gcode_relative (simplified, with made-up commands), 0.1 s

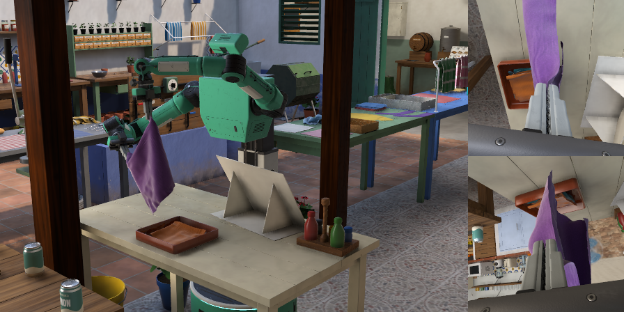R 620 -156 247, 26 79 -56, -95 30 -2, 2. L 638 16 452, 1 10 -99, -96 28 1, 2. Base. Camera 2298 1907 887, -74 -63 -24, -65 76 -1

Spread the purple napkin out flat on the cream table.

T1 G91 G1 X-1.9 Y-7.0 Z4.5 A-1.6 B0.5 C1.5 S0.4
T2 G91 G1 X-4.0 Y0.7 Z-2.4 A-0.3 B0.0 C-3.5 S0.0
